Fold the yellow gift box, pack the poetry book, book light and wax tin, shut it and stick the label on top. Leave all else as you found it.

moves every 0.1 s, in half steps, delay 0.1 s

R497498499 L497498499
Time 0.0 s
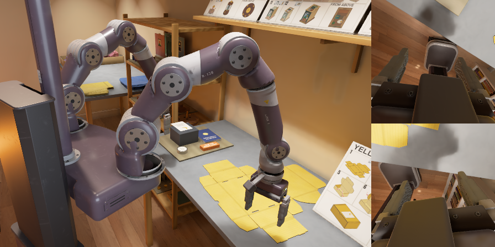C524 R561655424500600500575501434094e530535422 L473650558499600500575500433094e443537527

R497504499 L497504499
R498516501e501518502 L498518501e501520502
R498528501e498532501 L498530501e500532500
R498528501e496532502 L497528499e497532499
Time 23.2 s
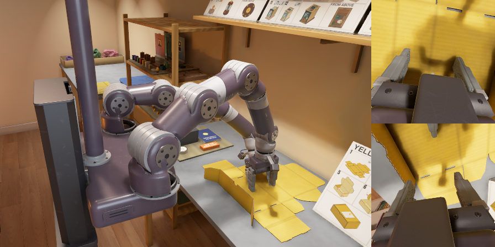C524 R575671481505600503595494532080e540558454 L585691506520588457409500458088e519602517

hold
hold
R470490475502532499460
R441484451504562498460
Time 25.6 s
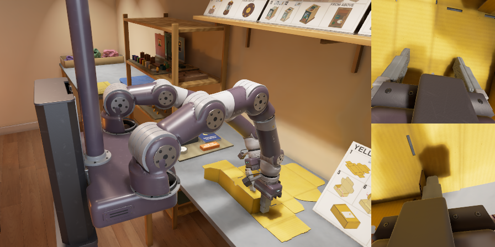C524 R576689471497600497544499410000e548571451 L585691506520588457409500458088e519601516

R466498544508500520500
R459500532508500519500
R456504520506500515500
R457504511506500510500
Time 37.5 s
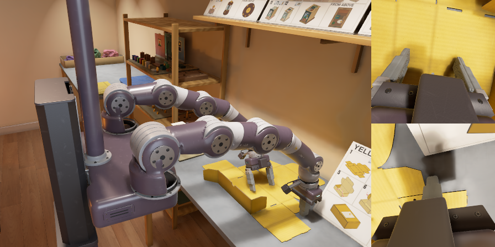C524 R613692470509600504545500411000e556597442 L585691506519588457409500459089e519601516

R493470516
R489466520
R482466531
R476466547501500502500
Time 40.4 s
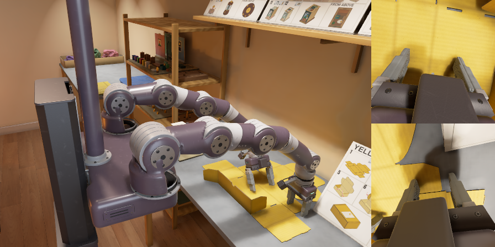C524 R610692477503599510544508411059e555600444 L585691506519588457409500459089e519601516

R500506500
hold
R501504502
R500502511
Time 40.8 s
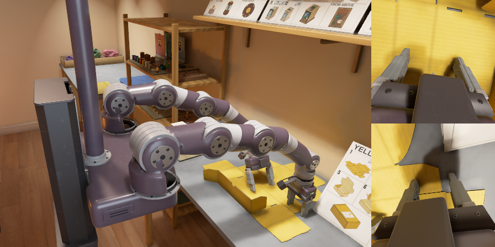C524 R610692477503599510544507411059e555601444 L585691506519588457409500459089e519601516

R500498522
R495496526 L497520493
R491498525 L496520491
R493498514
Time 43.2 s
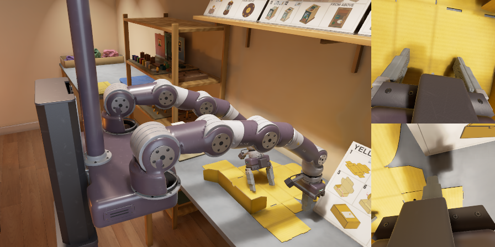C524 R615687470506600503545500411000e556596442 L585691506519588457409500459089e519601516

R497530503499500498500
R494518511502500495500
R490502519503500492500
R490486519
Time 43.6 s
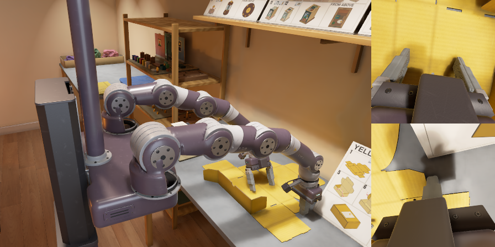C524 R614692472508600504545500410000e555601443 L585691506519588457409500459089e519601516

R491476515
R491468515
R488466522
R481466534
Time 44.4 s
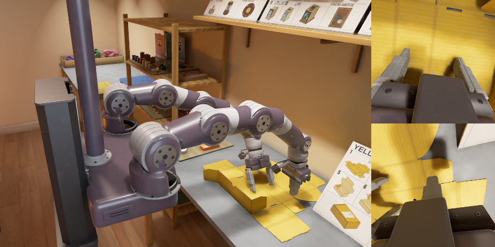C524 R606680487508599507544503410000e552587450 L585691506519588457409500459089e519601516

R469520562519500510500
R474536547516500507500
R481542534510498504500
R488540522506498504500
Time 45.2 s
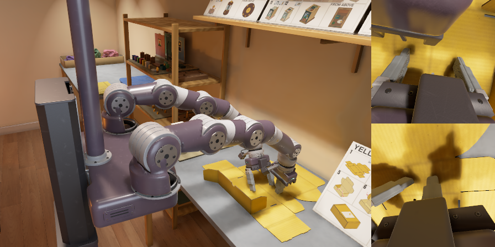C524 R599690501501598520544517412000e549601454 L585691506519588457409500459089e519601516

hold
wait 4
R512478476497500499540
R523458450493500499540
R533464428491500499540
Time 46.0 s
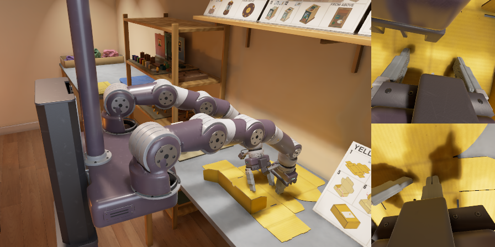C524 R600689499502598519544516412015e549598453 L585691506519588457409500459089e519601516

R539484415491500499519
R535508423489500500500
R528526441489500500500
R515532468
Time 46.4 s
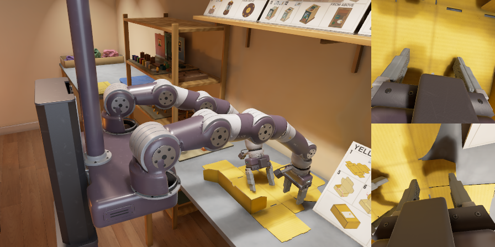C524 R608685483502599513545510411059e554594446 L585691506519588457409500459089e519601516

R504526490
R499524498499500498500
R498522501
R498514501
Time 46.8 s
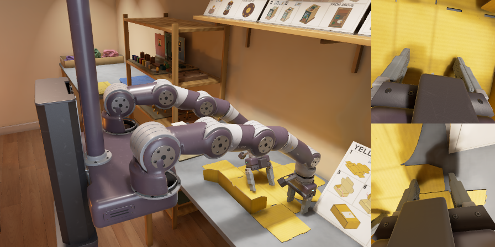C524 R610691479503599510545508411059e554602444 L585691506519588457409500459089e519601516

hold
hold
R499502503 L494520496
R499498507
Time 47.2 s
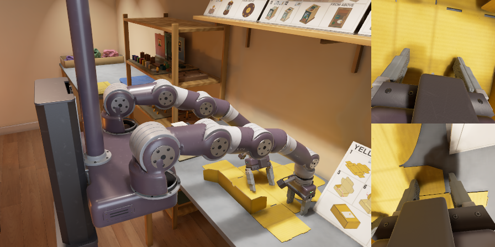C524 R610692479503599510545507411059e554603445 L585691506519588457409500459089e519601516

R495498513 L495520493
R492498516 L497520493
R491498515 L496520491
R493498514
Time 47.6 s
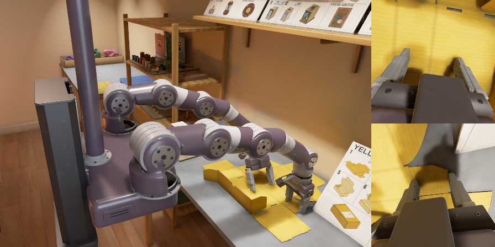C524 R609692481503599510545507411061e553604446 L585691506519588457409500459089e519601516

R493500514
hold
R494498511503500501507
hold
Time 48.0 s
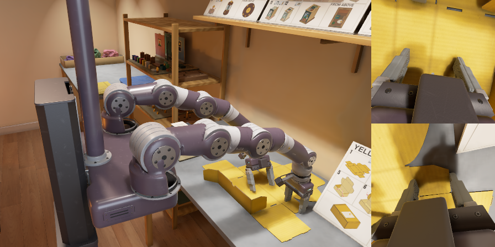C524 R609692481504600509545506411063e553604446 L585691506519589458409500459089e519601516

hold
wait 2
R494496511
R494494511
R494490511
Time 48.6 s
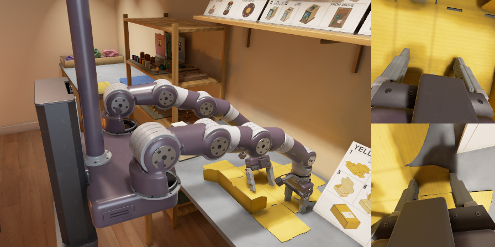C524 R609692481504600509545506411063e553603447 L585691506519589458409500459089e519601516

R492484512
R491478515
R490474517
R488470522
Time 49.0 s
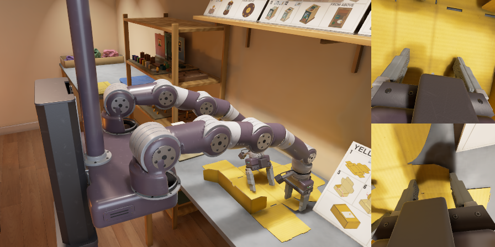C524 R609689482504600508545506411063e553599447 L585691506519589458409500459089e519601516

R486470525
R489484520
hold
hold
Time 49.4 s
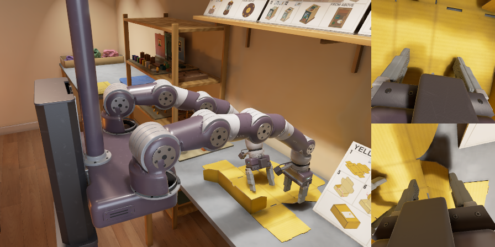C524 R607682484504600508545505411063e553592449 L585691506519589458409500459089e519601516

hold
R496504506
hold
hold
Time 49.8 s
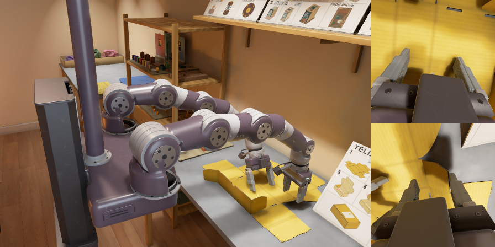C524 R607683485503600509545507411061e553593449 L585691506519588457409500459089e519601516

hold
R518496460494500496500
R537494422486500493490 L497520493
R537504422490500496500 L495520493
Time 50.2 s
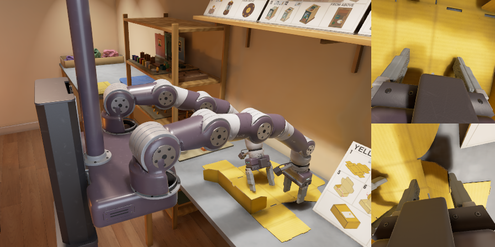C524 R608683482505600508545505411060e553592447 L585691506519588457409500459089e519601516

R529516443496500500467 L494520496
R516514470
hold
hold
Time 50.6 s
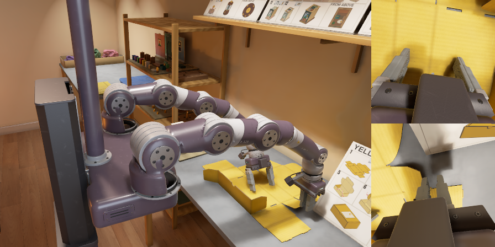C524 R615685470506600504545501411017e556595442 L585691506519588457409500459089e519601516

R498498501499500498483
hold
R500502500
R498514501
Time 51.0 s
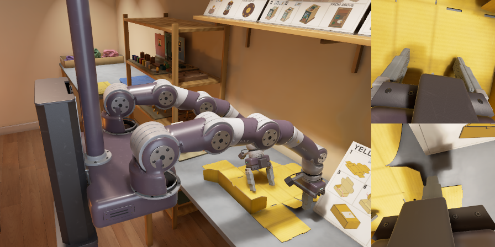C524 R615685470507600503545500411000e556594442 L585691506519588457409500459089e519601516

R498526501
R498532501
R499530503
R495518513501500497500
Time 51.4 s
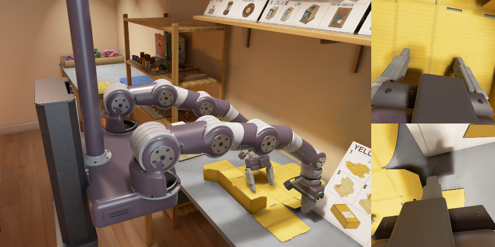C524 R614690470506600503545500411000e556600442 L585691506519588457409500459089e519601516

R489502522504500494500
R490486519
R492476512501500497500
R492470516
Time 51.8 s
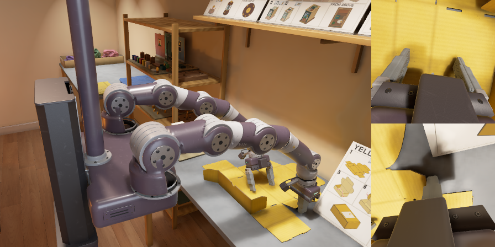C524 R613691473509599505545500411000e555598444 L585691506519588457409500459089e519601516

R488466522
R480466536
R475468549
R469472562506500504500
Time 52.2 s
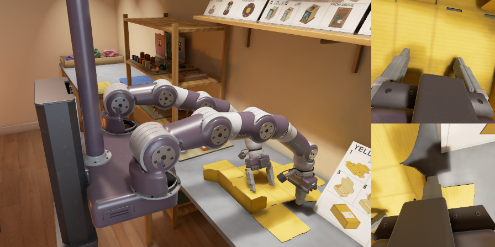C524 R611683478510599505545500411000e553590447 L585691506519588457409500459089e519601516

R465478568511500506500
R465496568516500508500
R467516563519500510500
R475534549516500508500
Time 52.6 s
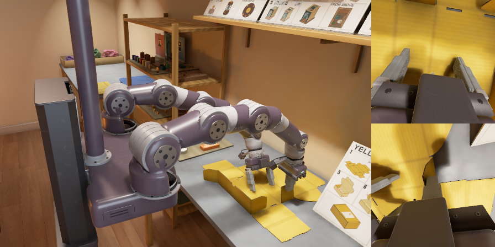C524 R603680492506599512545508411000e550587452 L585691506519588457409500459089e519601516

R482540535511500506500
R489540522
R494536511
R497522503
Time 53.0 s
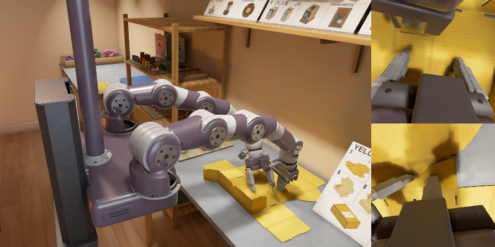C524 R599687500502598520544517412000e549597454 L585691506519588457409500459089e519601516

hold
hold
hold
R510470481494500496500 L486480508509492505460
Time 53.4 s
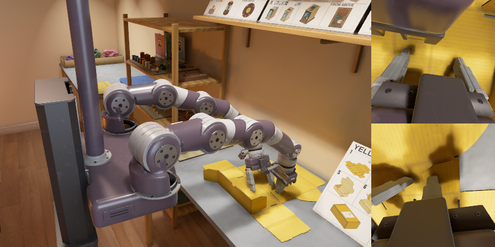C524 R599690501502598520544517412000e549601454 L585691506519588457409500459089e519601516

R509442464486500493538 L474440521515482511460
R467450462479500491500 L449414529522474517460
R418476469475500493540 L410422533528466525460
R403494484481500501540 L385434532527450530460
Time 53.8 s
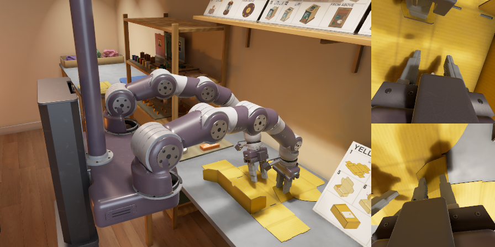C524 R598683495506599511545507411038e548586455 L580682510517593468414497448048e518582515

R409506500487500512533 L372446526523436530481
R429522505492500512500 L365466514520430527500
R448530504497500508500 L363486502516428524500
R468530502 L365496482512428519500
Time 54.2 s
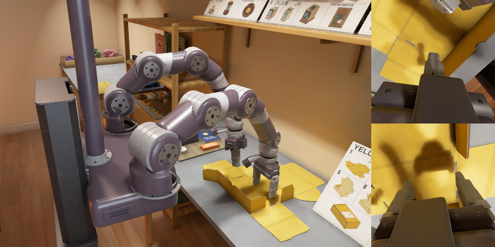C524 R579684494502600501544500410084e541578460 L553670516507599490447495416000e508556512

R489524500 L373506465507428512500
R497522499 L400532467503426512500
R499524498 L433560480501426513500
R500524500 L478578494505428511500
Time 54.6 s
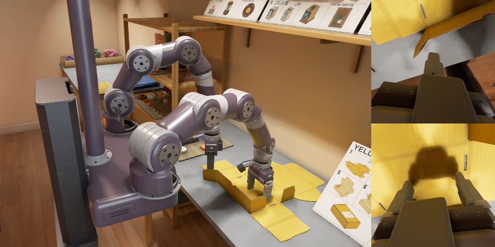C524 R575690494500600500544500410084e541582461 L527672511501600498500498400000e503550508

R500522500 L512578508509434505500
R499520498 L509556527514460498500
L499528546518486491500
L510512561519498484500
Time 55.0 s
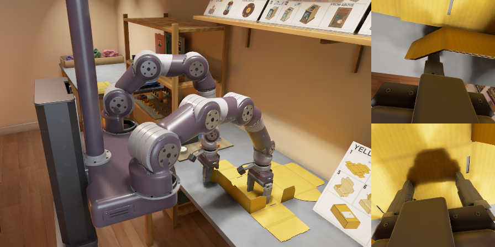C524 R576692494500600501545501410084e541584461 L525688513496600504543505410000e509563508

L525504567518500480500
L545498562509500485500
L557494550498500494500
L564496530491500504500
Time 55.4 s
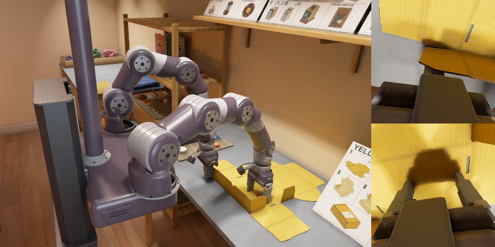C524 R576692494500600501545501410084e541585461 L530690526508599514546508411000e503568512

L564496513490502506500
L566494492487502510500
L570494469484500513500
L555496465485500511500
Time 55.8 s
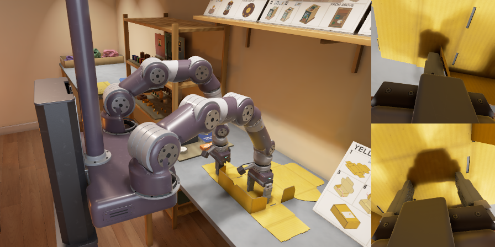C524 R576692494500600501545501410084e541585461 L543689529502600505545504411000e514569518

L527498480
L507498495498500501500
hold
hold
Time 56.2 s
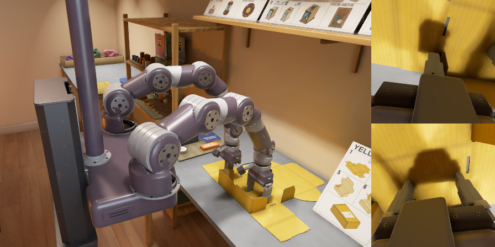C524 R576692494500600501545501410084e541585461 L550689524497600499545500411000e517572516

hold
L511500478491500504500
L519500456481500508500
L513500447480502508500
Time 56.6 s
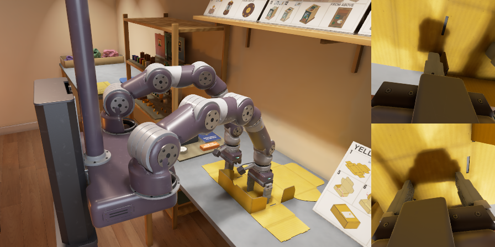C524 R576692494500600501545501410084e541585461 L551689522496600496545498411000e517573515

L504502446481502506500
R499520498499500498500 L491504452484500504500
L483504459489500500500
L484500472493500499500
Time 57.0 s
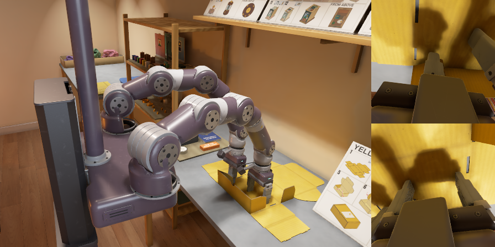C524 R576692494500600501545501410084e541585461 L552689511491598483545489411000e519576513

L489498485
L495498493
hold
hold
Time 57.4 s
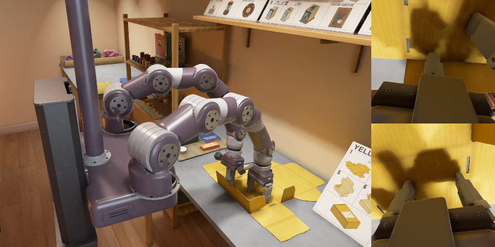C524 R576692494500600501545501410084e541585461 L549689507491598480544486412000e518574511

L504500505
L526498526503498492500
L548496549508498484500
L554492564511498480500
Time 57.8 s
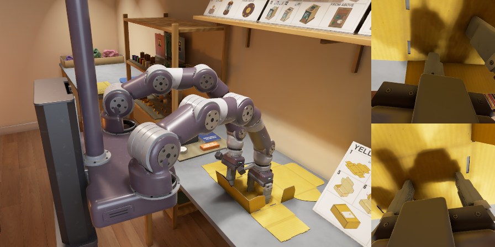C524 R576692494500600501545501410084e541585461 L551689509494598481545486412000e518574512

L551490572512496482540
L544488577510498487540
L542486580510498492540
L540490583508498494527
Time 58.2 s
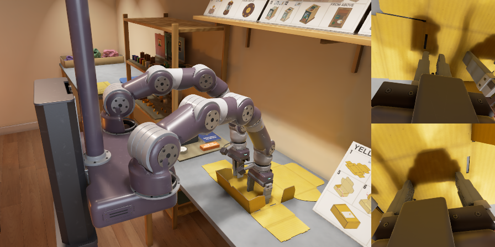C524 R576692494500600501545501410084e541585461 L562687524506599488544487411033e517576519

L540498583509500496500
L540508581509500496500
L537514575507498497500
L523520547506500498500
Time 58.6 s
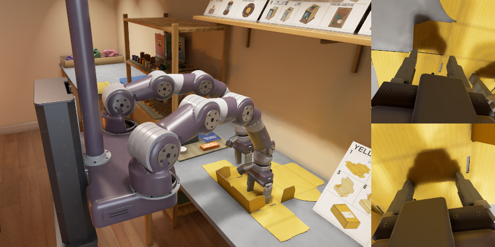C524 R576692494500600501545501410084e541585461 L571687541509599494544490411060e517585526

L508524514504500498500
L503524501
L502522499
L502514499
